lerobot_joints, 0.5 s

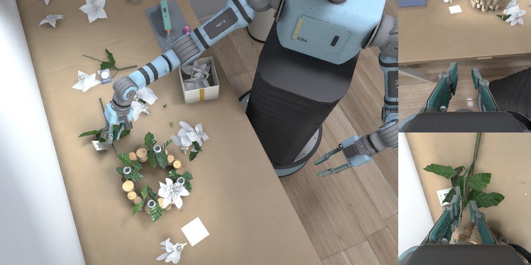R joints 49 38 43 27 -68 101, 550 -550 51, 47 -17 -87, -67 57 -47, 20. L joints 13 28 128 58 -93 -18, 405 165 121, 45 -54 -71, -77 -64 1, 30. Torso joints 258. Camera 869 -63 1230, -35 -16 -92, -39 92 -1
{"right_j1.pos": 49.0, "right_j2.pos": 37.7, "right_j3.pos": 42.6, "right_j4.pos": 27.5, "right_j5.pos": -67.8, "right_j6.pos": 100.7, "right_grip.pos": 17, "left_j1.pos": 12.9, "left_j2.pos": 27.8, "left_j3.pos": 128.0, "left_j4.pos": 58.4, "left_j5.pos": -93.0, "left_j6.pos": -17.8, "left_grip.pos": 25, "t1.pos": 258.2}

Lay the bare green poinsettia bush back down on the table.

{"right_j1.pos": 43.2, "right_j2.pos": 44.2, "right_j3.pos": 66.6, "right_j4.pos": 32.9, "right_j5.pos": -85.2, "right_j6.pos": 110.2, "right_grip.pos": 17, "left_j1.pos": 12.9, "left_j2.pos": 27.8, "left_j3.pos": 128.0, "left_j4.pos": 58.3, "left_j5.pos": -93.0, "left_j6.pos": -17.8, "left_grip.pos": 25, "t1.pos": 258.3}
